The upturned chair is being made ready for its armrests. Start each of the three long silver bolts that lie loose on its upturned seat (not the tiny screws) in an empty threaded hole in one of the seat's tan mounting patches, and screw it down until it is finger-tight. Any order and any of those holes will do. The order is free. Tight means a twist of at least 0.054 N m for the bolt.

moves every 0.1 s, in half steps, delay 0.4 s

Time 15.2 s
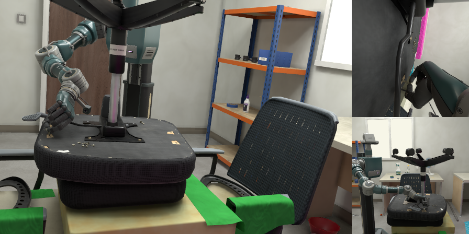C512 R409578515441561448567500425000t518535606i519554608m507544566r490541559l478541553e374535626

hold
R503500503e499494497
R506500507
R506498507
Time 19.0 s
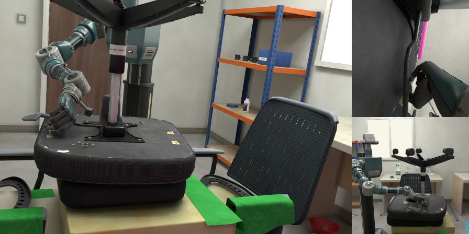C512 R410580517441561448566500425007t518530606i518560608m507544566r490541559l478541554e374536626

Rm500500502r500500502
Rl500500501
hold
hold
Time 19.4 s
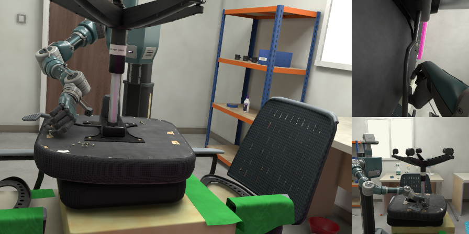C512 R410580517441561448567500425010t517529606i517565608m507544573r491540566l478539559e374536626

hold
R501500503503502493500
R499500502509504484500
R498500499512506477500
R496500498516508472500
R498502499518510468500
R498500499518510468500
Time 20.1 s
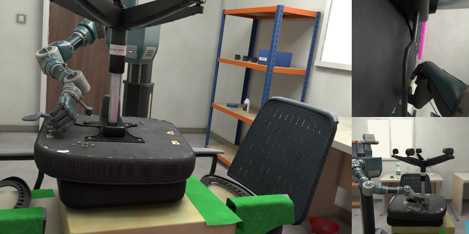C512 R410580517444566450566499425010t517529606i518565608m507544574r491540566l479539559e374535626

R500500500518510468500
R498500499518508468500
R498500499518508468500
R500502500518510468500
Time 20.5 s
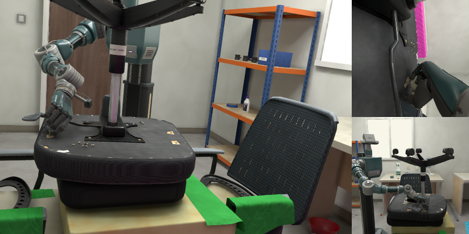C512 R410581517457582462560495420010t517529606i518565608m507544574r491540566l479539559e374533625

R502502501518510468500
R499502502518508468500
R497502501517508470500
R499502502515510469500
